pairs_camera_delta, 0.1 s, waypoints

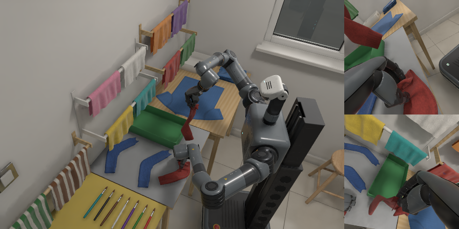R 112 -49 1558, 8 80 60, -78 -33 54, 0, tips 16 44 121, 24 56 125, 6 56 124, -13 51 121. L 60 282 1641, -9 79 61, -19 59 -79, 32, tips 17 -23 123, 26 -70 124, 6 -71 124, -15 -72 121. Base. Camera 1346, 7 -73 -68

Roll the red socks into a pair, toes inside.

R: position x=+0 y=+0 z=+0 thumb thumb_x=+4 thumb_y=+25 thumb_z=-13 index index_x=-2 index_y=-18 index_z=-8 middle middle_x=+0 middle_y=-9 middle_z=-4 ring ring_x=+0 ring_y=+1 ring_z=+0 | L: position x=-1 y=+0 z=+0 rotation rx=-3.8 ry=-0.7 rz=+0.2 grip=+2 thumb thumb_x=+0 thumb_y=+1 thumb_z=+0 index index_x=+0 index_y=-2 index_z=+1 middle middle_x=+0 middle_y=-1 middle_z=+0 ring ring_x=+0 ring_y=+0 ring_z=+0 | base forward=+0 left=+0 turn_left=+0.0
